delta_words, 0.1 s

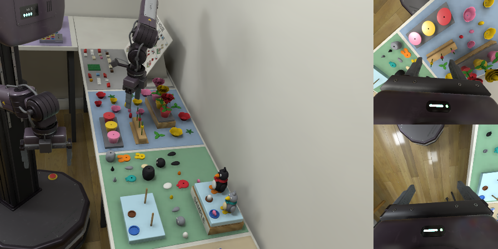R -296 802 804, 0 100 0, 97 0 26, 110. L -86 802 1200, 0 100 0, 34 0 94, 69. Base. Camera 975, 10 59 80, 99 -16 0

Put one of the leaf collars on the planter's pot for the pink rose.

R right 0 L right 50 down 18 away 3 tipaway 0 close 13 B500500500
